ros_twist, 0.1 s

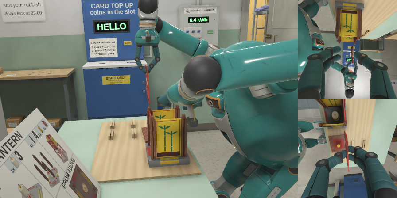R 427 4 314, 6 1 -100, 100 0 6, 0, tips 0 -7 144, 12 6 146, -12 6 146. L 372 293 260, 2 -87 -49, 100 2 0, 31, tips 0 25 145, 12 -24 147, -12 -24 147. Base. Camera 512 952 464, -9 -96 -27, -99 10 -3

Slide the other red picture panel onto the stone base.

right_twist: {linear: {x: -0.184, y: 0.218, z: 0.035}, angular: {x: -0.01, y: -0.12, z: 0.00}}
right_gripper: {position: 0.000}
right_thumb: {thumb_x: 0.000, thumb_y: 0.000, thumb_z: 0.000}
right_index: {index_x: 0.000, index_y: 0.000, index_z: 0.000}
right_middle: {middle_x: 0.000, middle_y: 0.000, middle_z: 0.000}
left_twist: {linear: {x: 0.000, y: 0.000, z: 0.000}, angular: {x: 0.00, y: 0.00, z: 0.00}}
left_gripper: {position: 0.031}
left_thumb: {thumb_x: 0.000, thumb_y: 0.000, thumb_z: 0.000}
left_index: {index_x: 0.000, index_y: 0.000, index_z: 0.000}
left_middle: {middle_x: 0.000, middle_y: 0.000, middle_z: 0.000}
cmd_vel: {linear: {x: 0.000, y: 0.000}, angular: {z: 0.00}}
